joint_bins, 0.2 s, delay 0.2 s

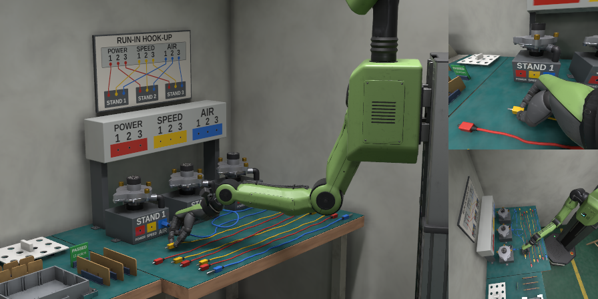R joints 16 -1 80 -47 47, 633 -127 23, 33 45 -83, 82 -58 1, 0, tips 15 37 123, 16 58 125, 6 44 69, -10 40 61. Torso joints 714. Base. Camera 43 1784 733, 22 -95 -21, -98 -22 -1

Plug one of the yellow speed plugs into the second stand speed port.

119 140 159 99 147 0 128 128 128 128 128 128 128 128 127 128 129 126 128 128 128 128
